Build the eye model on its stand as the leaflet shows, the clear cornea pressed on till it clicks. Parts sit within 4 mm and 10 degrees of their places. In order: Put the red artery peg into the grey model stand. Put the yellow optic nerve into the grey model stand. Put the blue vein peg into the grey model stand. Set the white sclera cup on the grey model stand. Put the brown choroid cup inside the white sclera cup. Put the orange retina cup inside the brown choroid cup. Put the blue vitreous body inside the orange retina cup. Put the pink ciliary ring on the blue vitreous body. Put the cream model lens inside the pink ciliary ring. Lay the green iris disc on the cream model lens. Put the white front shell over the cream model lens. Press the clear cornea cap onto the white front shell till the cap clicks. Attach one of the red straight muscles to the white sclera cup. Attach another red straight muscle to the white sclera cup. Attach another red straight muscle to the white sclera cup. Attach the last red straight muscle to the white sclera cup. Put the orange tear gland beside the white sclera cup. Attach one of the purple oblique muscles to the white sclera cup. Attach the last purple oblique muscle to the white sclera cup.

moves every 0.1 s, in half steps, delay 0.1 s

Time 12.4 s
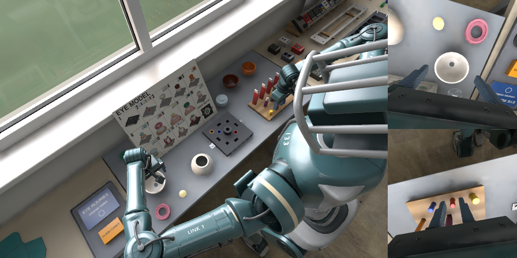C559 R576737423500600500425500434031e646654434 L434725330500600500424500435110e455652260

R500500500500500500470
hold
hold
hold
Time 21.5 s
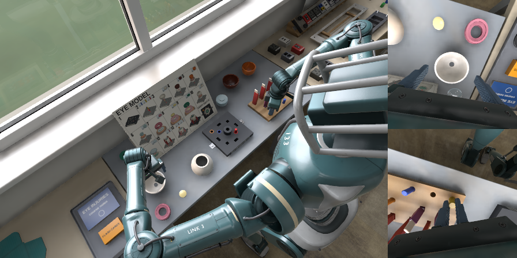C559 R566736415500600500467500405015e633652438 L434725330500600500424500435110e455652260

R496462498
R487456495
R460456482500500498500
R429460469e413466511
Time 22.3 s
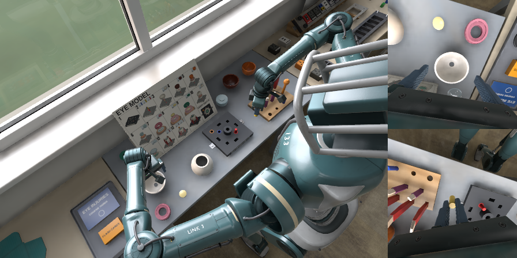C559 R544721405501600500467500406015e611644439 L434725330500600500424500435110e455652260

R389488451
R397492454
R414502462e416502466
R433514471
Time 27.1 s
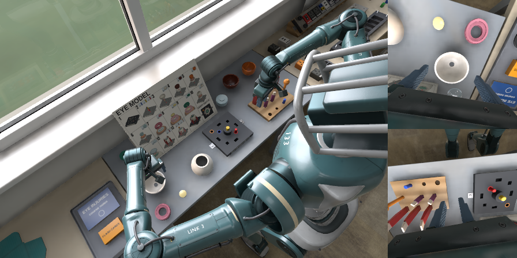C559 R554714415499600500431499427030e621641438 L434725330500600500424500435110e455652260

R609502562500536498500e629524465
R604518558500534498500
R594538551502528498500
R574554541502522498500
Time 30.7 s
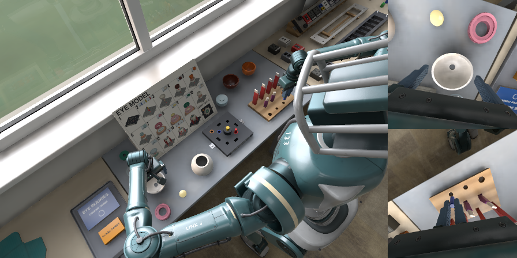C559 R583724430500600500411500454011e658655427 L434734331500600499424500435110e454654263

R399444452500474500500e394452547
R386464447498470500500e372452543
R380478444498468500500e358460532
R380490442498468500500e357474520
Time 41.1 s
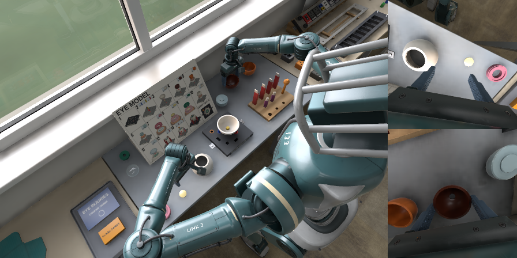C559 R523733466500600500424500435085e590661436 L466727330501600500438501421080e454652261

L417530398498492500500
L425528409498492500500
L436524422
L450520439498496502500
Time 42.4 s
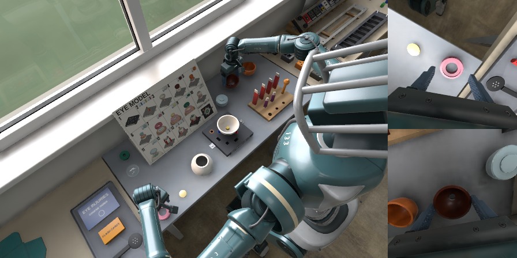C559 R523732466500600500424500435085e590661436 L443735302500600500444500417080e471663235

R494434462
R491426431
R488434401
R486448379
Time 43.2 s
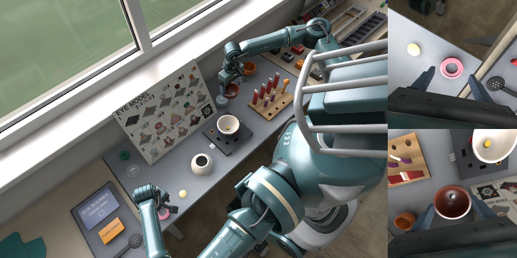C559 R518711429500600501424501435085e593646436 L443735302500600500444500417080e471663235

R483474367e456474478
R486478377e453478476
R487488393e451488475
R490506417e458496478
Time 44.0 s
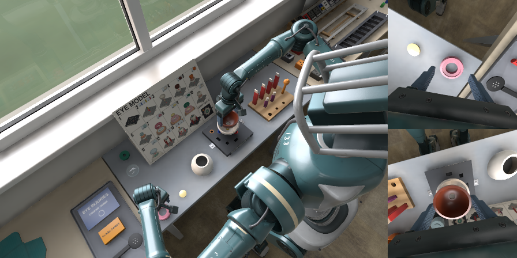C559 R514712392500600500424500435085e578641429 L443735302500600500444500417080e471663235

R500514500
hold
hold
hold
R500500500
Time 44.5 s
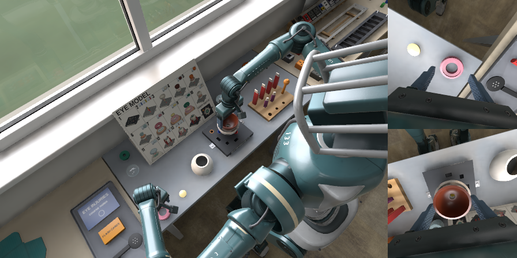C559 R514715392500600500425500434085e577644429 L443735302500600500444500417080e471663235

R498504500
R498508500
R500510500
R500510500
R500510500
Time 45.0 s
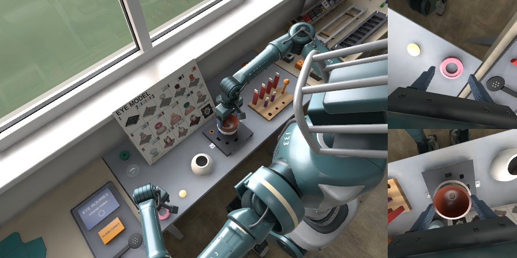C559 R513717392500600500425500434085e577644429 L443735302500600500444500417080e471663235

R500512500
R500512500
R500512500
R500510500
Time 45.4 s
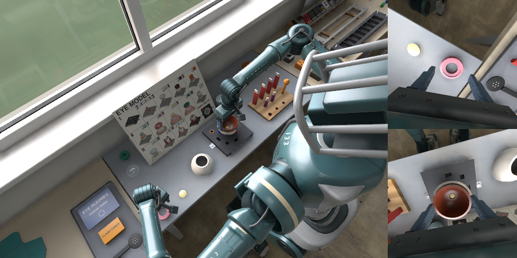C559 R513719392500600500425500434085e576646429 L443735302500600500444500417080e471663235

R500508500
R500504500
hold
hold
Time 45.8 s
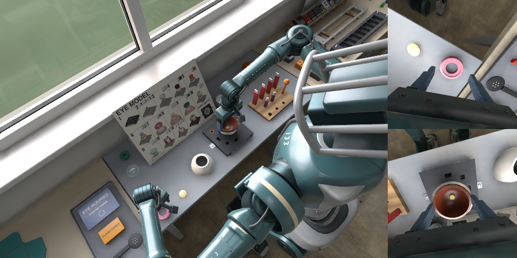C559 R513721392500600500425500434085e576647429 L443735302500600500444500417080e471663235

R500502500500500500511
hold
hold
hold
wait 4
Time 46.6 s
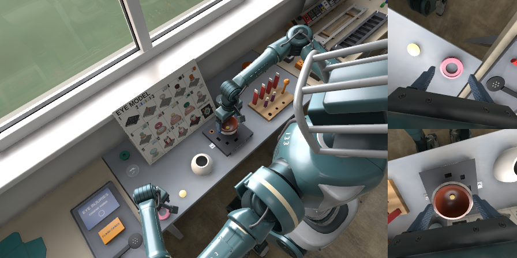C559 R513721392500600500425500434096e576647429 L443735302500600500444500417080e471663235

R500492500
R500478502
R503466512500500500496
R512464535500502500500
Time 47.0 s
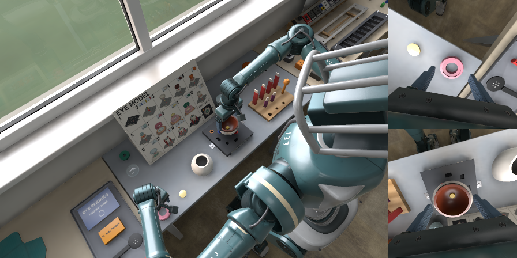C559 R513718392500600500425500434096e576646429 L443735302500600500444500417080e471663235

R524474564500504500500
R536492595500506500500
R542508614500508498500e571504529
R545516624500510498500
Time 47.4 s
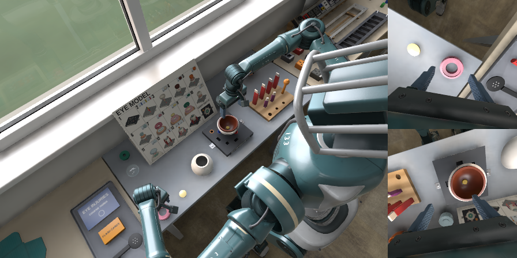C559 R519714408500600500422500437092e586644434 L443735302500600500444500417080e471663235

R545516624500512500500
R547518628500512500500
R545518626502512500500
R545518626502512500500
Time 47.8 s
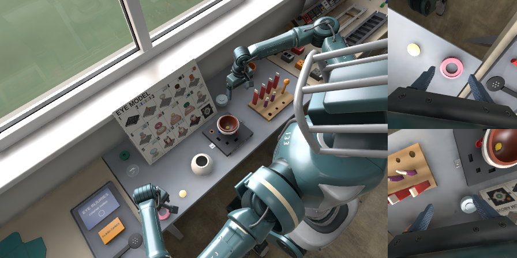C559 R529717434500600499417500444092e601647438 L443735302500600500444500417080e471663235

R545518626500512500500
R545518626500512500500e522514504
R545520626502512500500e508514503
R542516622502510500500e498518502
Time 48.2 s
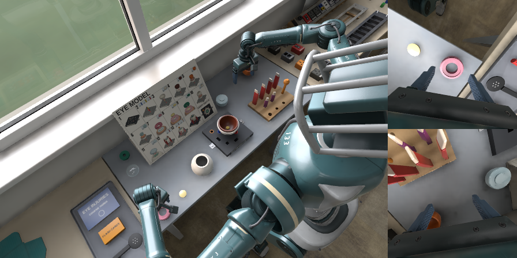C559 R538721461500600499413500451092e609651440 L443735302500600500444500417080e471663235

R539516611502508500500e490520501
R533514593502506500500
R525510572502504500500
R515506549
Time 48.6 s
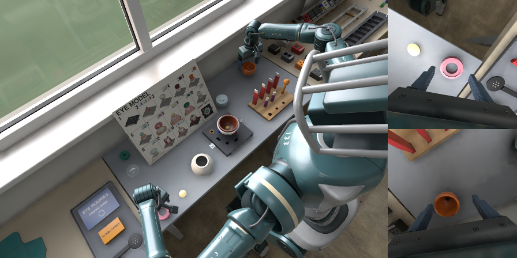C559 R547724483500600500410500456092e608655440 L443735302500600500444500417080e471663235

R507504529
R503502514
hold
hold
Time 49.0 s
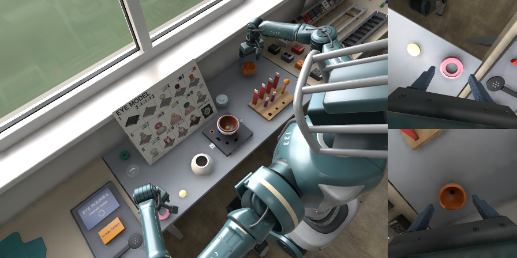C559 R549725488500600500410500456092e605657440 L443735302500600500444500417080e471663235

hold
hold
R500516498
R502530498
R502536498
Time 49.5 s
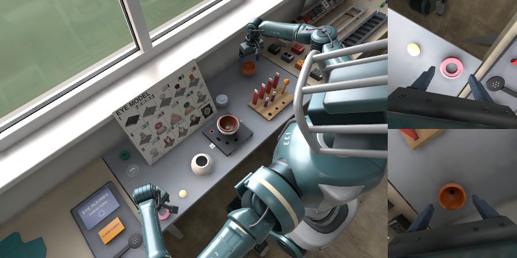C559 R548726488500600500410500456092e605658440 L443735302500600500444500417080e471663235

R500528500
R500516500
hold
R500500500
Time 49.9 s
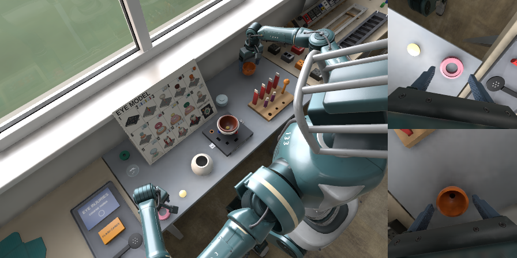C559 R549732488500600500410500456092e604660440 L443735302500600500444500417080e471663235

R500500500500502500470
hold
R500500500500500500500
hold
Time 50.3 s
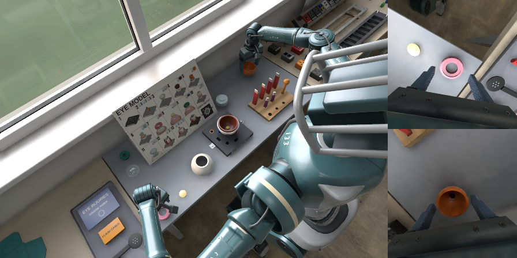C559 R549732488500600500410500457079e604660440 L443735302500600500444500417080e471663235

hold
hold
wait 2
R498484496
R495466488
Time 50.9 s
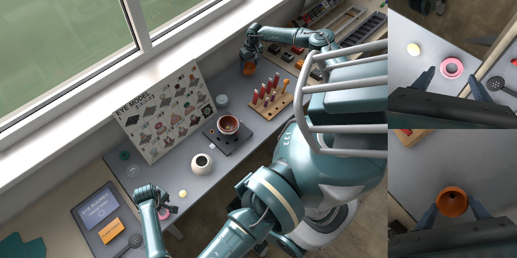C559 R549732488500600500410500457073e604660440 L443735302500600500444500417080e471663235

R486452461
R475448430
R464452403
R458460386e512464499
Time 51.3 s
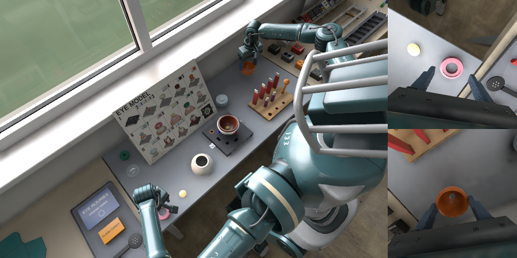C559 R545722478500600501410500457073e608655440 L443735302500600500444500417080e471663235

R455468376e504464496
R455470376
R453470374
R456468378
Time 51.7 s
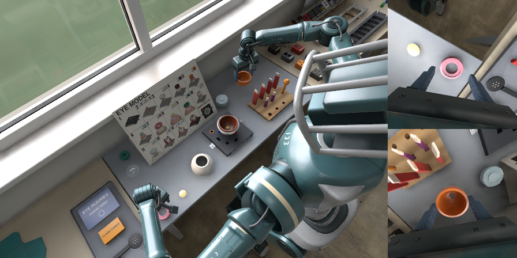C559 R535715452500600501410501457073e609648439 L443735302501600499444500417080e471663235

R455468376
R455468376
R454470378e442468482
R456470380
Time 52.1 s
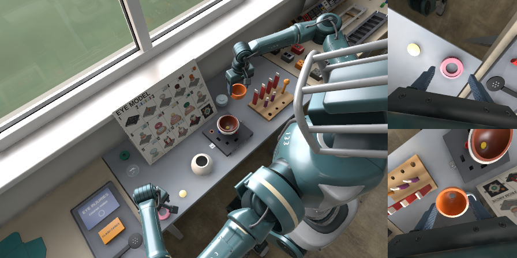C559 R526709426500600501410501457073e601643438 L443735302500600499444500417080e471663235

R458472382
R458474384
R464486401
R472502420498498500500
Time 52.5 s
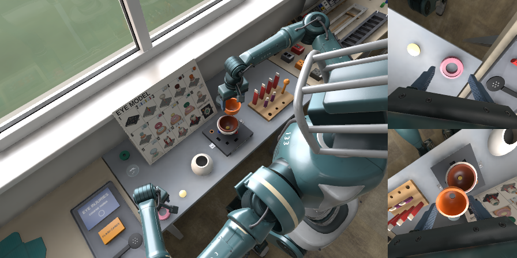C559 R517703401501600501410501457073e587637432 L443735302500600499444500417080e471663235

R483526449
R491544475
R497546494
R500534498
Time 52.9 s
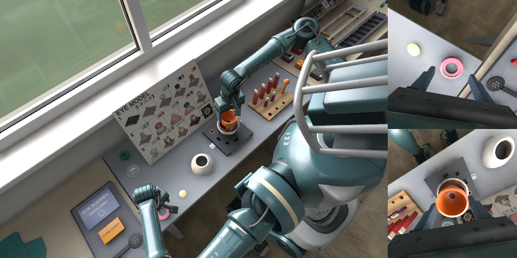C559 R514710392501600500410501456073e578639428 L443735302500600499444500417080e471663235

R500518500
R500506500
Re500492498
hold
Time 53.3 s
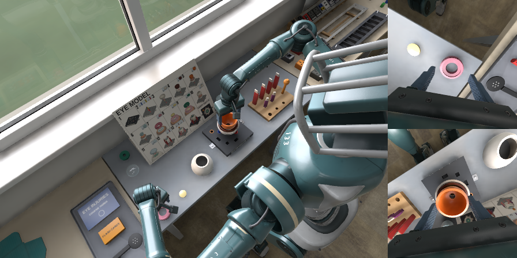C559 R513713392500600500410500456073e577642429 L443735302500600500444500417080e471663235

hold
hold
R500504500
R500508500
R500510500
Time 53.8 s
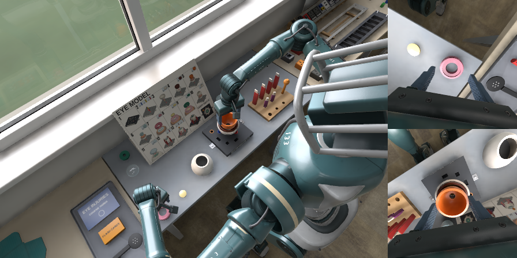C559 R513713392500600500410500456073e577641428 L443735302500600500444500417080e471663235

R500508500
R500508500
R500508500
R500510500
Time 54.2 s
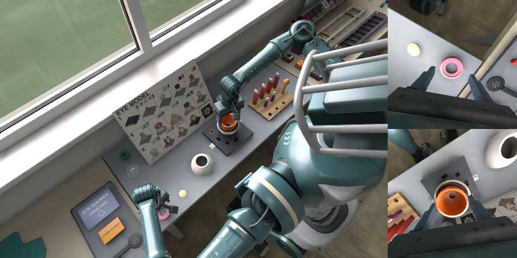C559 R513715392500600500410500456073e577642429 L443735302500600500444500417080e471663235

R500510500
R500510500
R500508500
R500508500
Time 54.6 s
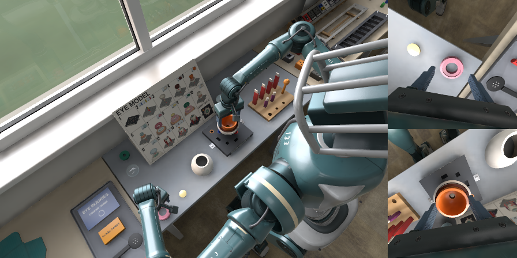C559 R513717392500600500410500456073e576643429 L443735302500600500444500417080e471663235

R500508498
R500506498
R500502500
hold
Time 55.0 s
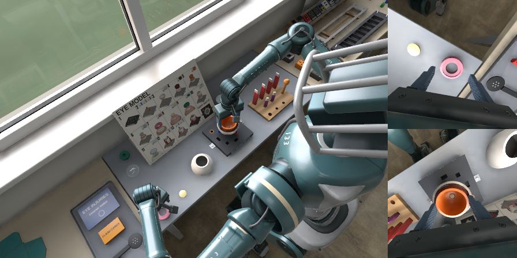C559 R513719392500600500410500456073e576644429 L443735302500600500444500417080e471663235

hold
R500502500500500500511
hold
hold
hold
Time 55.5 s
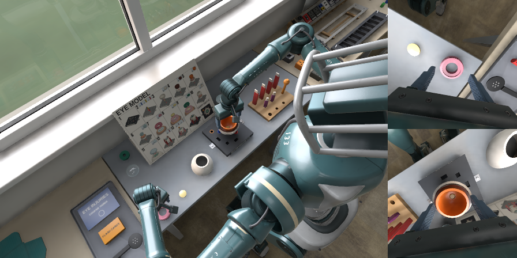C559 R513719392500600500410500456084e576644429 L443735302500600500444500417080e471663235

R500490500
R500476502
R501468512500506500465
R503470532500518500500
R506482556500534500500
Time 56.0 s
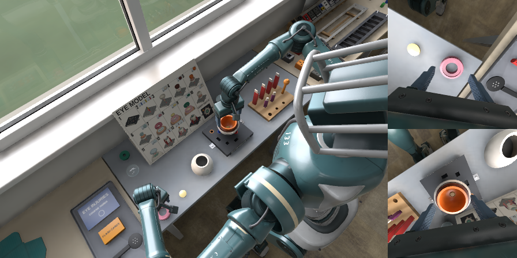C559 R514715393500600500410500457080e577642429 L443735302500600500444500417080e471663235

R510500577500552500500
R511514587500566498500
R510522585500574498500
R510524581500576500500e525504512
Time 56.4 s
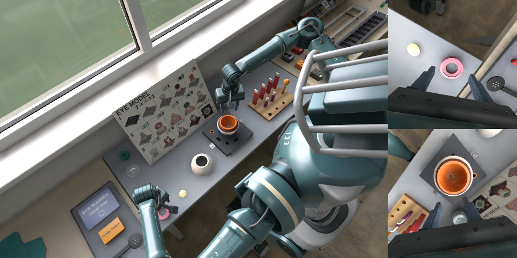C559 R515714407500600500400500491049e584642432 L443735302500600500444500417080e471663235

R508524582502576500500
R502522580502574500500
R498528581500570500500
R487530570500560500500
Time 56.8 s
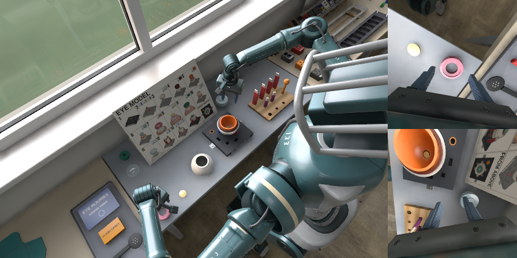C559 R517719425500600500411500545049e589644434 L443735302500600500444500417080e471663235

R471530553500548500500
R463524532502532500500
R467516511502516500500
R480508500500506500500
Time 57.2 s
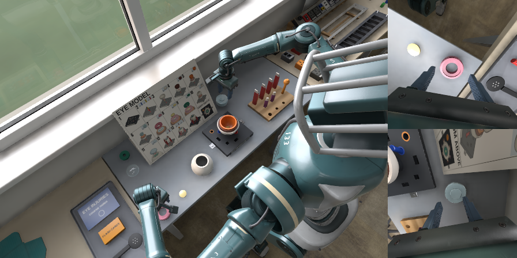C559 R512725436500600500433500574049e584649434 L443735302500600500444500417080e471663235

R490502497
hold
hold
hold
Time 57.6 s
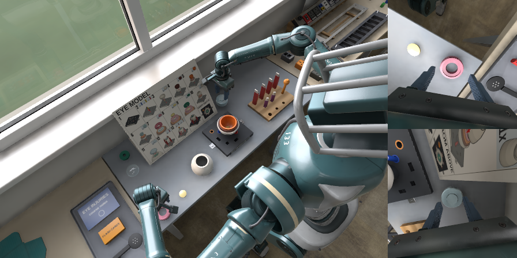C559 R509726436500600499435501576049e581650433 L443735302500600500444500417080e471663235

R502514502
R504528502
R504532502
R502526500502500500500
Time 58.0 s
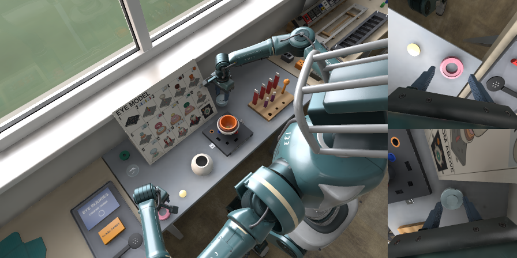C559 R510729436500600500435500576049e581652433 L443735302500600500444500417080e471663235

R500514498
hold
hold
R500500500498500500470
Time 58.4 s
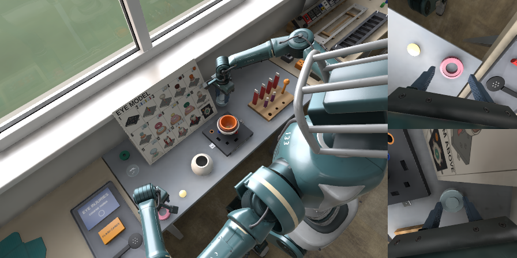C559 R510732436500600501435500576049e581653433 L443735302500600500444500417080e471663235

hold
R500502500500500500500
hold
hold
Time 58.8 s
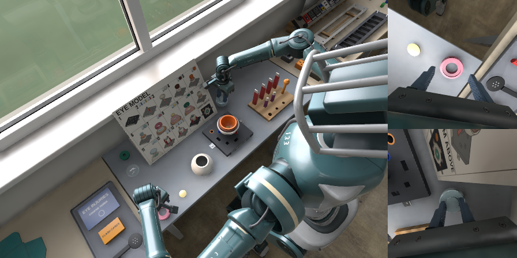C559 R510732436500600500435500576030e581653433 L443735302500600500444500417080e471663235

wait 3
R500486500 L502510500
R500466500 L504522502
R499434492 L504532500
R502410478e512444497 L502534500
